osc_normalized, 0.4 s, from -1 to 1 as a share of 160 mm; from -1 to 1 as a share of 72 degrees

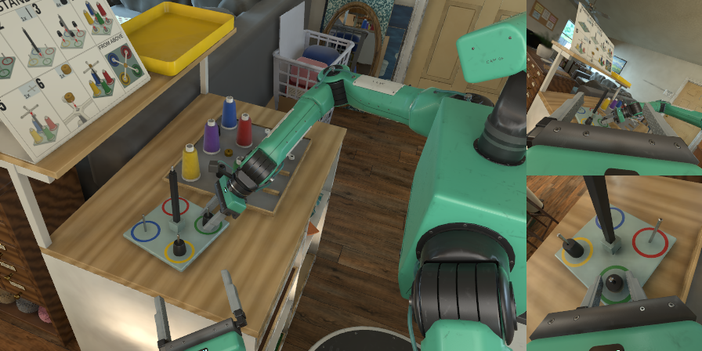R 613 -40 34, 51 37 -77, 59 -81 0, 43. L 464 305 249, 62 -76 20, -77 -53 36, 110. Base. Camera 243 677 865, 23 -73 -64, -93 -35 7

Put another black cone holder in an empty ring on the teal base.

[-0.050, -0.034, 0.046, 0.000, 0.000, 0.000, 0.21, 0.000, 0.000, 0.000, 0.000, 0.000, 0.000, -1.00, 0.000, 0.000, 0.000]
